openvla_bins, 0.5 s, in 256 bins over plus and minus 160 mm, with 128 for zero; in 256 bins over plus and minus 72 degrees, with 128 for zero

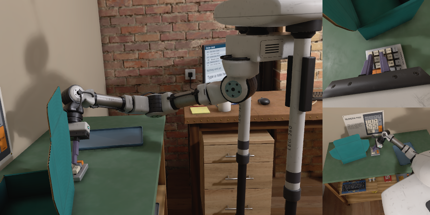R -291 169 1003, 5 93 -36, -100 6 3, 19. Base. Camera 475, -5 -96 -27

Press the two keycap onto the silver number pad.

128 128 128 128 128 128 6 128 128 128
